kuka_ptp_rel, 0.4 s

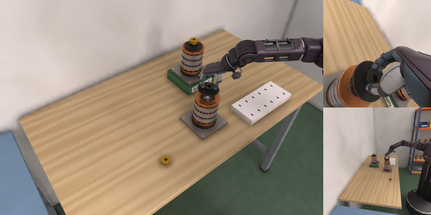R joints 96 100 -100 108 70 -52 29, 411 -479 210, 3 -1 -100, 97 -25 3, 31, tips 12 16 104, 21 58 105, 6 61 106, -8 36 47, -18 35 42. Torso joints 718. Base. Camera 482 312 891, 10 -69 -72, -99 -14 0

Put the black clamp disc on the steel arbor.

PTP_REL {A1 -0.62, A2 -1.25, A3 0.31, A4 1.12, A5 -3.45, A6 -2.90, A7 2.03}
GRIP(15.9)
